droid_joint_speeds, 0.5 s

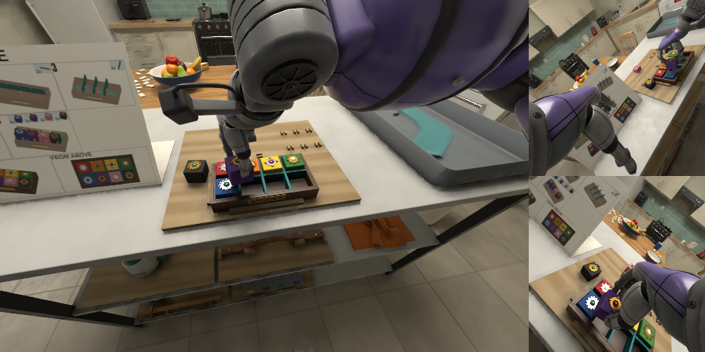R joints 141 33 -86 128 71 -86 81, 458 -9 117, 1 1 -100, 97 26 1, 40, tips 15 17 124, 24 72 125, 7 71 126, -10 44 55. L joints 153 89 -63 112 112 -102 7, 363 364 274, 0 -1 -100, -91 42 0, 96, tips 15 12 123, 21 -106 124, 4 -106 125, -13 -107 122. Torso joints 271. Base. Head -10 46. Camera 205 -13 334, 68 -12 -72, -17 -99 0

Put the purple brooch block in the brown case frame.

[0.06, -0.04, -0.10, 0.05, -0.02, -0.24, 0.50, 0.74, 0.000, 0.000, 0.000, 0.000, 0.000, 0.000, 0.000, 0.000, 0.000, 0.000, 0.000, 0.000, 0.01, -0.02, 0.01, -0.02, 0.00, -0.02, 0.01, 0.00, 0.000, 0.000, 0.000, 0.000, 0.000, 0.000, 0.000, 0.000, 0.000, 0.000, 0.000, 0.000, -0.007, 0.000, 0.000, 0.000, 0.00, 0.00]
